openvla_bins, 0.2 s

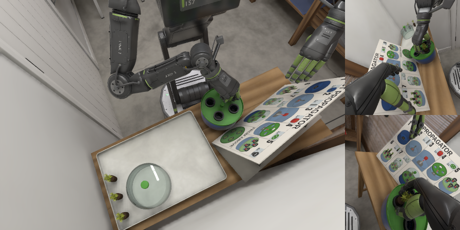R 208 -85 779, 11 33 94, 86 45 -26, 33, tips 15 23 125, 24 70 125, 6 71 125, -10 40 66, -21 39 60. L 421 -171 666, 10 37 92, 60 -76 24, 96, tips 15 12 123, 21 -106 124, 4 -106 125, -13 -107 122, -28 -104 102. Base. Camera 811, -9 -37 -93

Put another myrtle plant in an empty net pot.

127 125 121 128 128 128 87 128 128 128 128 128 128 128 128 128 128 128 128 128 128 128 128 128 128 128 128 128 255 128 128 128 128 128 128 128 128 128 128 128 128 128 128 128 128 128 128
